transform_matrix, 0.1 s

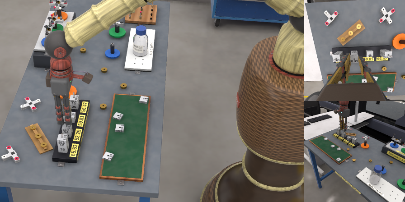R 789 199 105, 0 0 -100, -3 -100 0, 27. Camera 528 1379 1231, -1 -75 -66, -100 -3 4
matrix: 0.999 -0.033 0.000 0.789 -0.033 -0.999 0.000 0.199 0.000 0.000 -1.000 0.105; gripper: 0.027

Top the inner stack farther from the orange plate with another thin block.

matrix: 0.999 -0.033 0.000 0.790 -0.033 -0.999 0.000 0.199 0.000 0.000 -1.000 0.100; gripper: 0.018
